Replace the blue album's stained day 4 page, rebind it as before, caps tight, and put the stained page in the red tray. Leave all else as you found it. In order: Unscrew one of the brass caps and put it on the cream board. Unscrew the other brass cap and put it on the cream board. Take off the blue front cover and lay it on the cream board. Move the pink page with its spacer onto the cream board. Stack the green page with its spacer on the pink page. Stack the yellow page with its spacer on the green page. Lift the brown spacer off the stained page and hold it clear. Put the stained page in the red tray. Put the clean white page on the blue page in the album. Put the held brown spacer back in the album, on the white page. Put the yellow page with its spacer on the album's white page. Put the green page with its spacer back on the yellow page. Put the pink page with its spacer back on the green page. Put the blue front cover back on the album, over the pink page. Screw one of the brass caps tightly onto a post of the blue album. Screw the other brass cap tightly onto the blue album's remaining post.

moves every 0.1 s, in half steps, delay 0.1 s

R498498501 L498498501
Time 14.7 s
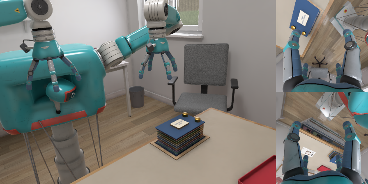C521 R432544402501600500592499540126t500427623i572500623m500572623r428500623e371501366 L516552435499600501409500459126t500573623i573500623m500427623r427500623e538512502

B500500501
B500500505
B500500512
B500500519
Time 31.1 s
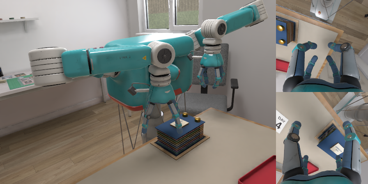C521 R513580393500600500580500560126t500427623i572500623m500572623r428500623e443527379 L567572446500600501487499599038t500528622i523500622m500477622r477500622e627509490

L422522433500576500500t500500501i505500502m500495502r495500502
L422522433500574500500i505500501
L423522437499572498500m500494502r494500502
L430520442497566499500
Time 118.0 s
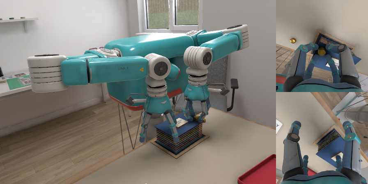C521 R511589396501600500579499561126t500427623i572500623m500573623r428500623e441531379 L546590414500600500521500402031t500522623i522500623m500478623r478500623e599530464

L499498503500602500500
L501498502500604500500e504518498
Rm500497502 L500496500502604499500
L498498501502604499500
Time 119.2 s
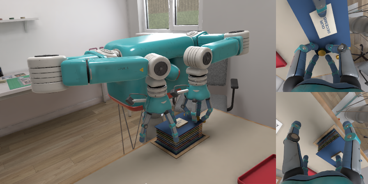C521 R511589396501600500579499561126t500427623i572500623m500573623r428500623e441531379 L546590414500600500416500555031t500522623i522500623m500478623r478500623e600535463

L498498501500604500500
Rm500497501 L498496501500604500500
L500496500502604499500
L498498501502582499500
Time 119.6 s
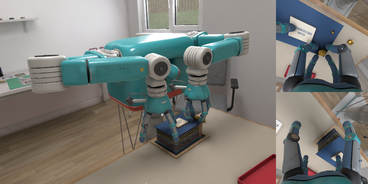C521 R511589396501600500579499561126t500427623i572500623m500573623r428500623e441531379 L546590414500600500490500599031t500522623i522500623m500478623r478500623e599536463

L498498501500538500500
Rm500496501
hold
hold
hold
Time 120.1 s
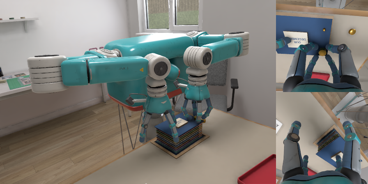C521 R511589396501600500579499561126t500427623i572500623m500573623r428500623e441531379 L546590414500600500506500600031t500522623i522500623m500478623r478500623e599536463

hold
Rm500497501 L501498502
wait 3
L501500502500498500500t500496500i495500500m500505500r504500500
L501500502500494500500
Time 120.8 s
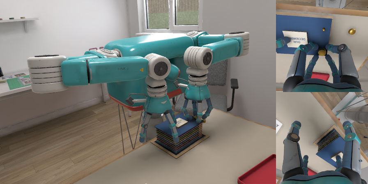C521 R511589396501600500579499561126t500427623i572500623m500573623r428500623e441531379 L546590414500600500506500600031t500522623i522500623m500478623r478500623e600536463

L501500502500490500500t500496500i495500500m500505500r504500500
Rm500497502 L498498501500488500500t500496500i495500500m500505500r505500500
L498498501500478500500t500496500m500504500r505500500
L498498501500464500500t500500499i497500499m500502499r501500499
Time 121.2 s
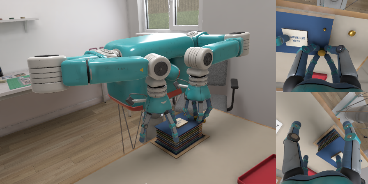C521 R511589396501600500579499561126t500427623i572500623m500573623r428500623e441531379 L547590414500600500500500600021t500518623i517500624m500483623r482500623e600536463

L501498502500438500500t500497498i492500496m500508496r506500497
L501498502498412501500t500495497i489500494m500511494r509500495
Rm500496501 L501498502497400499500
L500496500500398500500t500494497i488500494m500511494r509500495
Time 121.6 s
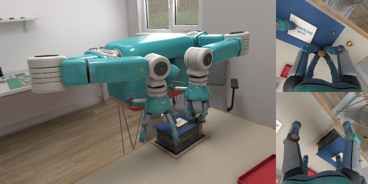C521 R511589396501600500579499561126t500427623i572500623m500573623r428500623e441531379 L547590414500600500456500590016t500515622i515500623m500485622r485500622e600536463

L500496500500398500500t500493497i487500493m500512494r511500494
L500496500498398501500t500494497i488500494m500511494r510500495
L499494503498398501500
L499494503500398500500i489500494
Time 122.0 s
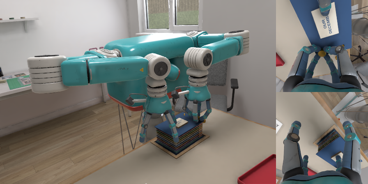C521 R511589396501600500579499561126t500427623i572500623m500573623r428500623e441531379 L547591414500600500406500533015t500514621i514500622m500486622r486500621e600535463

Rm500496502 L498494501500398500500
L500496500498398501500
L500496500498398501500e503500501
L498494501500398500500
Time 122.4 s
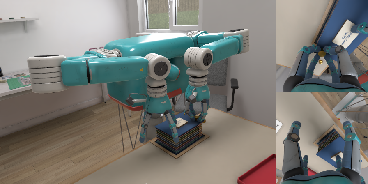C521 R511589396501600500579499561126t500427623i572500623m500573623r428500623e441531379 L547590414500600500409500458015t500514621i514500622m500486622r486500621e600533464

L498494501500398500500
L499496503498398501500
L499496503498398501500
L498494501500398500500
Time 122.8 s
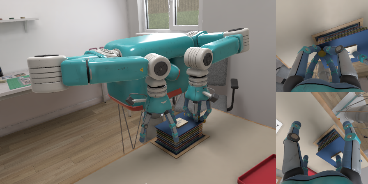C521 R511589396501600500579499561126t500427623i572500623m500573623r428500623e441531379 L547590414500600500465500406015t500514621i514500622m500486622r486500621e600533464

L500494500500398500500
L500496500498398501500
L500496500498396501500
L498494501500398500500
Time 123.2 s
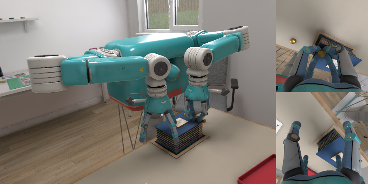C521 R511589396501600500579499561126t500427623i572500623m500573623r428500623e441531379 L547590414500600500540500408015t500514621i514500622m500486622r486500622e599531464

L499494503500400500500
L499496503498398501500
L498498501498398501500t500493497i488500494m500512494r512500494
L498498501500398500500t500492496i486500493m500514493r514500493
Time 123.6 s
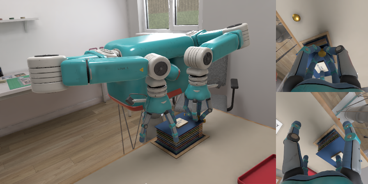C521 R511589396501600500579499561126t500427623i572500623m500573623r428500623e441531379 L547590414500600500593500462015t500514621i514500622m500486622r486500622e599529464

L498498501500398500500t500490495i484500491m500516491r516500491
L498496501500406500500
L501492502499440503500t500491495
L501492502498480501500
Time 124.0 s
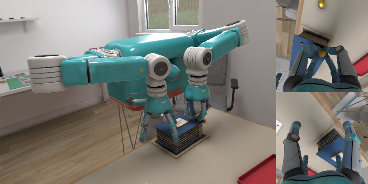C521 R511589396501600500579499561126t500427623i572500623m500573623r428500623e441531379 L547590414501600500593499536014t500514621i514500622m500486622r486500621e598526464

L499494503500496500500t500495497i489500495m500510495r509500495
hold
Rm500496501
hold
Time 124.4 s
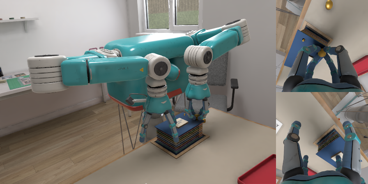C521 R511589396501600500579499561126t500427623i572500623m500573623r428500623e441531379 L547589415500600500589500545015t500514621i514500622m500486622r486500621e598525464

L500496500
L498486501
L499476503500502500500
L510478506500508500500
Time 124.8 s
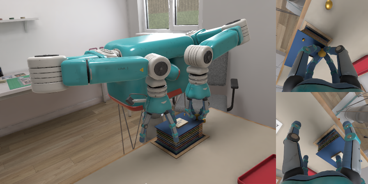C521 R511589396501600500579499561126t500427623i572500623m500573623r428500623e441531379 L547588414500600500590500545015t500514621i514500622m500486622r486500621e598525464

L522484514500518500500
L544486528500532500500
L561488540500546500500
Rm500496502 L563514539502548499500
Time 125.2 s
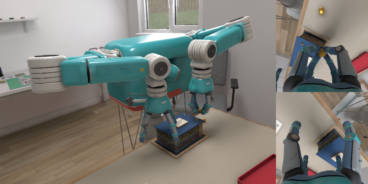C521 R511589396501600500579499561126t500427623i572500623m500573623r428500623e441531379 L552585418500600500595500531015t500514621i514500622m500486622r486500621e604523467

L555546536501542497500
L545570529499534498500
L538576524500530500500
L528570517502522499500
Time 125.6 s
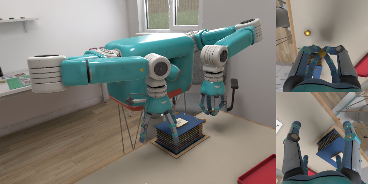C521 R511589396501600500579499561126t500427623i572500623m500573623r428500623e441531379 L565593425500600500600500500015t500514621i514500622m500486622r486500621e617527473

L519556511500514500500
L510536506500508500500
L504520503
L498508501
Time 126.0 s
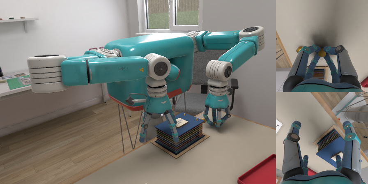C521 R511589396501600500579499561126t500427623i572500623m500573623r428500623e441531379 L569606428500600500599500487015t500514621i514500622m500486622r486500621e621535475

hold
Lt500493496i487500493m500512494r511500494
Lt500492496i486500492m500514493r513500493
Rt500504500i496500500m500494501r504500500 Lt500493497i488500494m500511494r511500495
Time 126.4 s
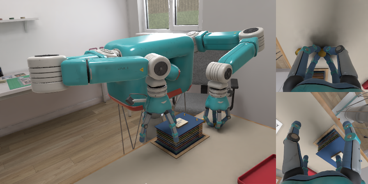C521 R511589396501600500579499561126t500427623i572500623m500573623r428500623e441531379 L569607428500600500599500487015t500514621i514500622m500486622r486500621e621535475

R498492501t500512500i488500500m500488500r512500500 L498498501t500498499i496500498m500504498r504500498
R498484501t500512500 L498496501t500501500i501500500m500499500r499500500
R498476501t500510500i490500500m500489500r510500500 L498494501t500502500i502500500m500498500r498500500
R501472502t500507499i490500499m500490499r510500499 L498492501t500503500i503500500m500497500r497500500
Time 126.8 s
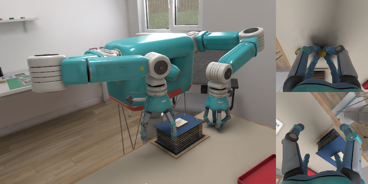C521 R510588396500600500579499561112t500437623i562500624m500563624r438500624e441530379 L569607428500600500599500487016t500515621i514500622m500485622r485500621e621535475

R509480509t500505500i489500500m500489500r511500500 L499482503t500504500i504500500m500496500r496500500
R519488517t500505500i489500500m500489500r511500500 L499474503t500513501i515500501m500486501r487500501
R537490531t500505500i488500500m500488500r512500500 L499470503t500522502i522500501m500478501r479500502
R555488545t500507500i488500500m500488500r512500500 L498466505t500525502i526500501m500474501r474500502
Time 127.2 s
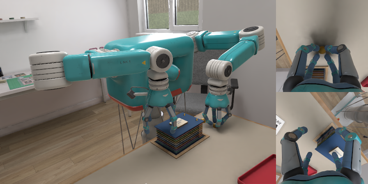C521 R513584398500600500579500561093t500445623i551500623m500551623r449500623e444529379 L569604428500600500599500487028t500521622i520500622m500480622r480500622e621534475

R562488550t500508500i490500500m500489500r510500500 L496454520i519500500
R558490548t500509500i495500500m500495500r505500500e582496494 L492438535r488500500
R542490537t500509500i496500500m500496500r504500500e562492499 L489432543
R527492525t500506500i499500500m500499500r501500500 L489434543
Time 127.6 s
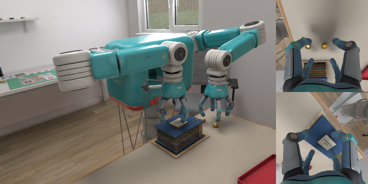C521 R525582407500600500579500561071t500454623i539500623m500539623r461500623e461529376 L569595432500600500599500487076t500545624i544500623m500456623r456500624e623528478

R510496511t500508499i485500497m500485497r515500497 L491452533500500500500t500501500
R502498504t500503500i499500500m500499500r501500500 L494468520i501500500m500499500
Rt500508499i490500498m500490498r510500498 L498484510
Rt500500501i506500501m500506501r494500501
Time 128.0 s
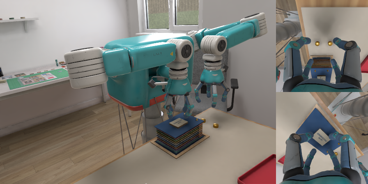C521 R529582410500600500579500561055t500463623i531500622m500531622r469500622e466528376 L567584439500600500599500487079t500546624i546500623m500454623r453500624e625521481

hold
Rt500497500 L498498501
hold
hold
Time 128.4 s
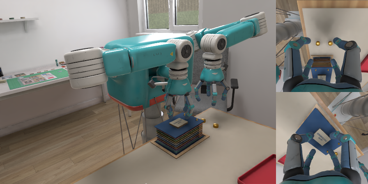C521 R529582410500600500579500561059t500463623i536500623m500536623r464500623e466528376 L567584439500600500599500487079t500546624i546500623m500454623r453500624e625521481

hold
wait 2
R500510500
R500522500500502500500
R500530500
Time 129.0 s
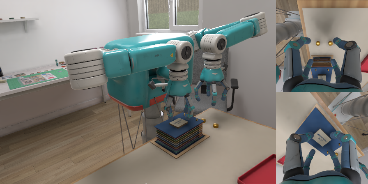C521 R529584410500600500579500561061t500463623i537500623m500537623r463500623e466529376 L567584439500600500599500487079t500546624i546500623m500454623r453500624e625521481

R500532500
R498526501
R498516501
hold
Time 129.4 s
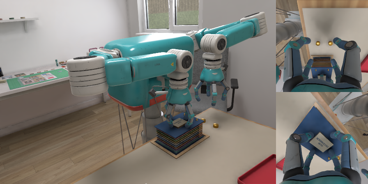C521 R529590410500600500579500561061t500463623i537500623m500537623r463500623e467533376 L567584439500600500599500487079t500546624i546500623m500454623r453500624e625521481

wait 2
R498498501t500508500i492500500m500492500r508500500
R498496501t500511500i488500500m500488500r512500500
Rt500511500i488500500m500488500r512500500
R498496501t500499500i488500500m500494500r512500500
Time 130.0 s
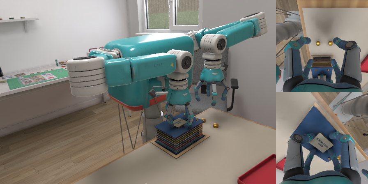C521 R529590410500600500579500561050t500468623i532500623m500532623r468500623e466533375 L567584439500600500599500487079t500546624i546500623m500454623r453500624e625521481

Rt500501499i490500500m500498499r509500500
Rt500507498i496500498m500491497r505500498
Rt500513496i490500494m500485494r511500494
Rt500515495i485500492m500480493r516500492
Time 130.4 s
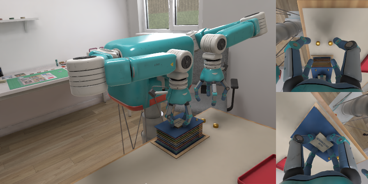C521 R529590410500600500579500561048t500470623i525500624m500530623r474500624e466533376 L567584439500600500599500487079t500546624i546500623m500454623r453500624e625521481

R501496502t500510497i490500495m500486495r510500495
Rt500506499i496500499m500491498r505500498
R498492501t500503499i496500499m500493498r505500498
R498484501t500504499i494500498m500491498r506500498
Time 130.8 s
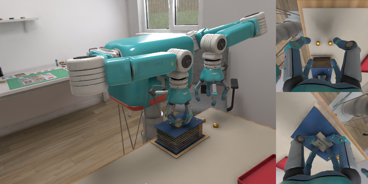C521 R529589410500600500579500561039t500474622i522500622m500527622r478500622e466533376 L567584439500600500599500487079t500546624i546500623m500454623r453500624e625521481

R498476501t500505498i493500497m500490497r508500497
R499474503t500506498i492500497m500489496r509500497
R499482503t500507497i490500496m500487495r510500496
Rt500508497i489500495m500486494r512500495
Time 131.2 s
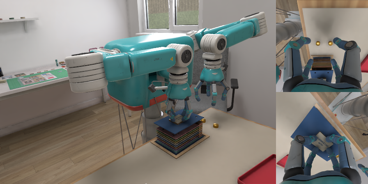C521 R529585410500600500579500561039t500474622i522500622m500526623r478500622e466531376 L567584439500600500599500487079t500546624i546500623m500454623r453500624e625521481

hold
R498496501
R497496499
R489492492
R476490483
